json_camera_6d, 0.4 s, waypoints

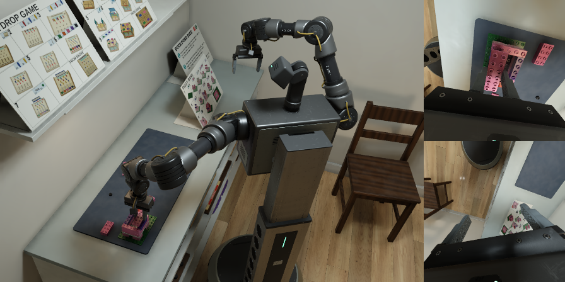R 164 -342 1886, -6 75 65, -97 10 -21, 110. L -303 317 1668, -6 75 66, -94 -26 21, 31. Base. Camera 2266, 6 -75 -66
{"right": {"position": [0.164, -0.342, 1.886], "rotation": [0.224, 0.650, -0.726, -0.973, 0.101, -0.209], "gripper": 0.110}, "left": {"position": [-0.303, 0.317, 1.668], "rotation": [-0.327, 0.605, -0.726, -0.943, -0.261, 0.207], "gripper": 0.031}, "base": [0.000, 0.000, 0.000]}

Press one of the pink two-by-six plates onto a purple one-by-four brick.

{"right": {"position": [0.163, -0.342, 1.886], "rotation": [0.224, 0.650, -0.726, -0.973, 0.101, -0.209], "gripper": 0.110}, "left": {"position": [-0.306, 0.334, 1.673], "rotation": [-0.329, 0.600, -0.729, -0.942, -0.264, 0.208], "gripper": 0.001}, "base": [0.000, 0.000, 0.000]}
